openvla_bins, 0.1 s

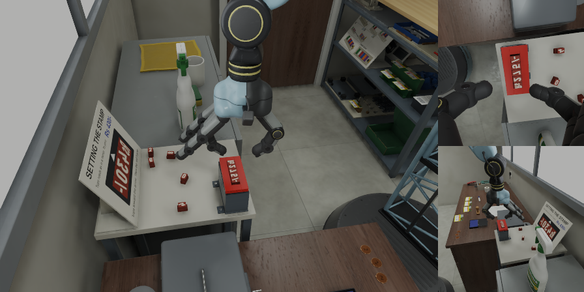R 45 12 663, -1 81 58, -100 -2 1, 55, tips 0 -40 163, 30 124 158, 0 38 165, -30 125 157. Camera 598, -1 -73 -68

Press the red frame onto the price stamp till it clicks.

133 121 123 119 135 135 91 128 128 128 128 128 127 128 128 128 128 128 128
